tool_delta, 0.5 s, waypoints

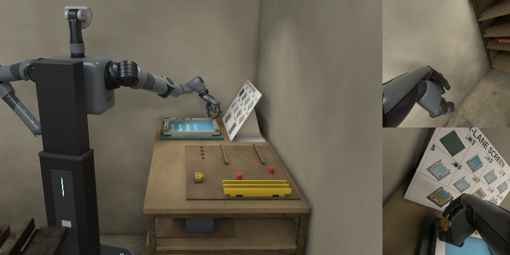R 143 651 2230, 0 100 0, 95 0 -32, 31, tips 15 23 123, 26 71 125, 6 70 124, -13 41 60. L -710 809 2035, 0 100 0, -23 1 -97, 30, tips 17 -24 124, 26 -70 125, 6 -70 125, -13 -41 66. Base. Camera 1597, 0 31 95, 100 -1 0

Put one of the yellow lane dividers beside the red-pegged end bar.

R500500500500500500501t501500501i500500500m500501501r500499505 L500499500500500501501t500500500i500501500m500500500r500500499 B500500500
